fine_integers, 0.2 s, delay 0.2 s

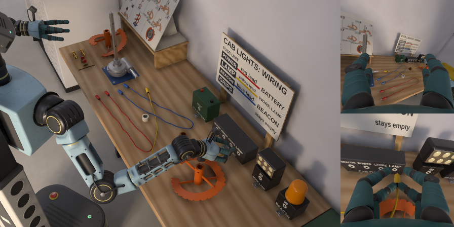R 401 -687 106, 71 -49 -51, -49 -86 14, 24, tips 19 -20 131, 19 20 131, -19 9 128, -19 -9 128. L 436 88 361, 53 -84 -7, -79 -53 31, 112, tips 19 66 131, 19 -66 131, -19 -66 131, -19 66 131. Base. Camera -453 -914 1180, 61 34 -72, 50 -87 1
40101,-68671,10618,23927,-5344,12875,2354,1856,-1966,13138,1857,2008,13089,-1857,870,12820,-1857,-896,12788,43587,8785,36102,17293,-6177,13471,11170,1858,6612,13103,1857,-6615,13100,-1857,-6615,13100,-1857,6616,13100,0,0,0

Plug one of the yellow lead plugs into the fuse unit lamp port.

41007,-69314,9801,23823,-5406,12841,2357,1856,-1964,13141,1857,1932,13121,-1857,-754,11947,-1857,653,11926,43577,8808,36100,17285,-6175,13471,11170,1858,6612,13103,1857,-6616,13100,-1857,-6616,13100,-1857,6616,13100,3,1,2
